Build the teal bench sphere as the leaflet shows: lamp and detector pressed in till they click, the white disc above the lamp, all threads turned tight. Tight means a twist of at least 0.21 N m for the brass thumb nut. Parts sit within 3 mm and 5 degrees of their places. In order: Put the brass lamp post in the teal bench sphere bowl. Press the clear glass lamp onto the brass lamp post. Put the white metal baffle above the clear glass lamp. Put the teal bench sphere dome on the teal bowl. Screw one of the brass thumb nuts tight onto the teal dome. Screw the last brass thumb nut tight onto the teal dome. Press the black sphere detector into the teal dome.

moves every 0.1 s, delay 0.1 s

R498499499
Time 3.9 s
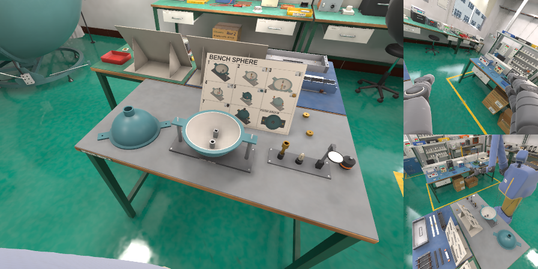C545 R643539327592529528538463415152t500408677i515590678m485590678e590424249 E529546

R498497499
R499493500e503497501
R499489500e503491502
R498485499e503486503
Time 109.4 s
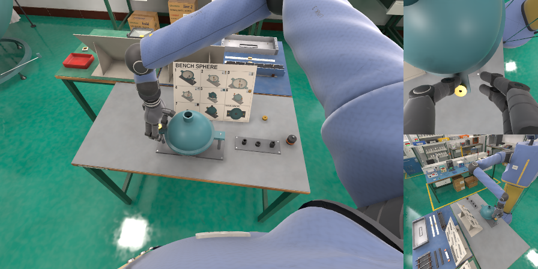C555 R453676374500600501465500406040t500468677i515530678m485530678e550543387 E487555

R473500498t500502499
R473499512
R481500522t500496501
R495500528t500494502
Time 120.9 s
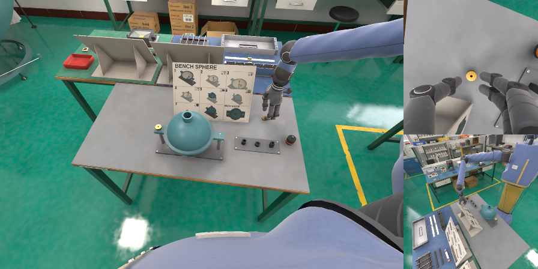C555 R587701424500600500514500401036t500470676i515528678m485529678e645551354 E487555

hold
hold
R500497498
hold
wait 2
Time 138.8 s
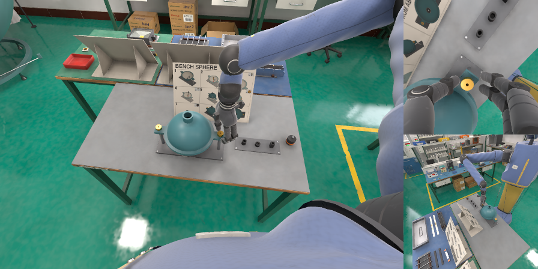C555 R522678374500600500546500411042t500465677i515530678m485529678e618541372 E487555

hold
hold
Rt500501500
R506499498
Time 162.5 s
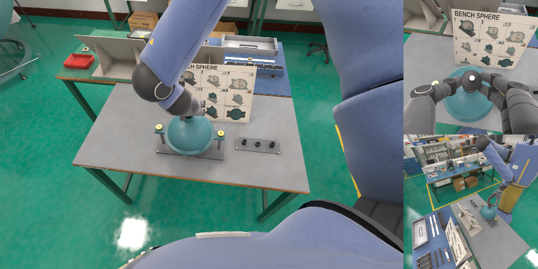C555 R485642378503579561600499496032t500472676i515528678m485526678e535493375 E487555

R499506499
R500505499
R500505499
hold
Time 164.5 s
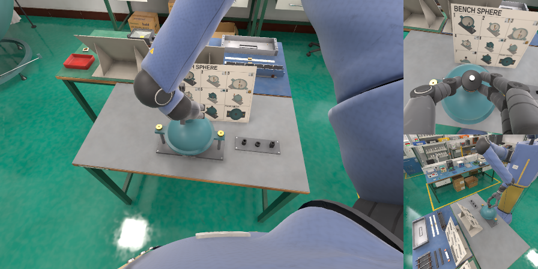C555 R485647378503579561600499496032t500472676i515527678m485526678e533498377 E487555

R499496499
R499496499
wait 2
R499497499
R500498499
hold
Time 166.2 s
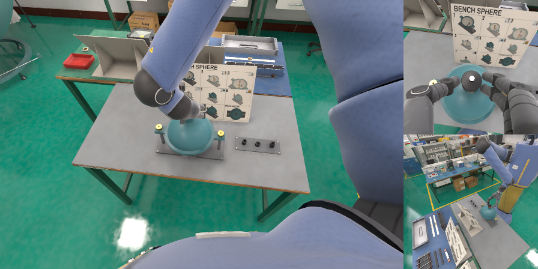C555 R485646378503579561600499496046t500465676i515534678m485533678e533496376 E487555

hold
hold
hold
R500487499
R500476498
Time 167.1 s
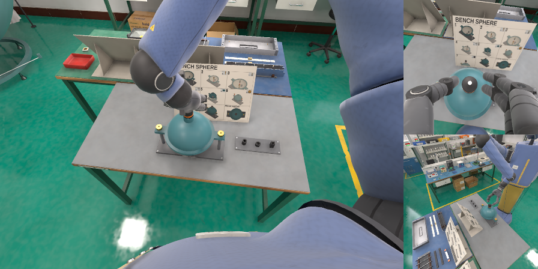C555 R486633378503579561600499496049t500463677i515535678m485535678e538487372 E487555

R541481503e556485495
R550490504
R552498504
R550502503
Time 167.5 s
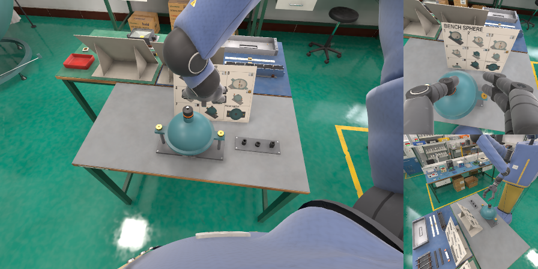C555 R505627380503579561600499496049t500463677i515535678m485535678e561480370 E487555

R542503502e557511496
R535503501e549509494
R523501500e539509495
R515500500e530508495
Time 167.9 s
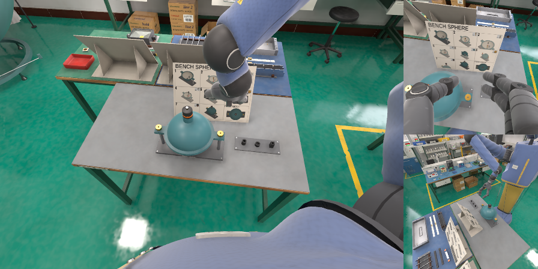C555 R523629381503579561600499496049t500463677i515535678m485535678e584483368 E487555

R508499499e520505496
R504499499e514505498
Re511505499
R500499499
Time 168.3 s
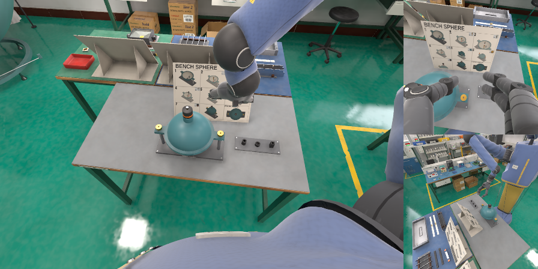C555 R526629382503579561600499496049t500463677i515535678m485535678e591485367 E487555

hold
hold
hold
hold
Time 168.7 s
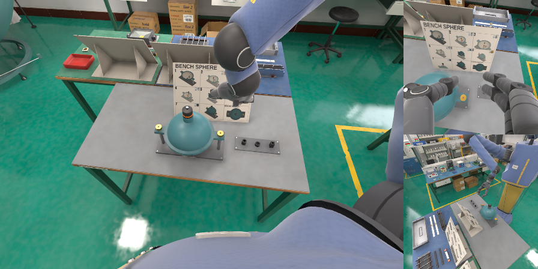C555 R527629382503579561600499496049t500463677i515535678m485535678e592485367 E487555

hold
hold
hold
hold
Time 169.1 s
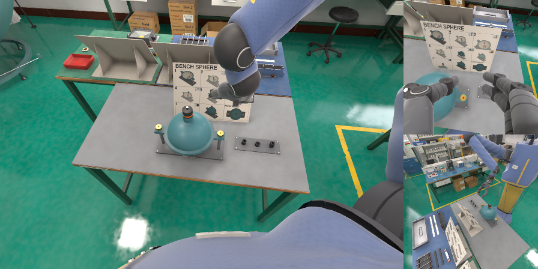C555 R527629382503579561600499496049t500463677i515535678m485535678e592485367 E487555

hold
hold
hold
hold
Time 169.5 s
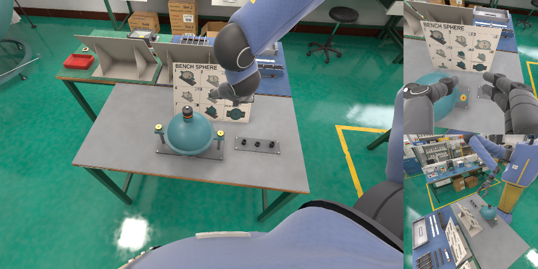C555 R527629382503579561600499496049t500463677i515535678m485535678e592485367 E487555

done
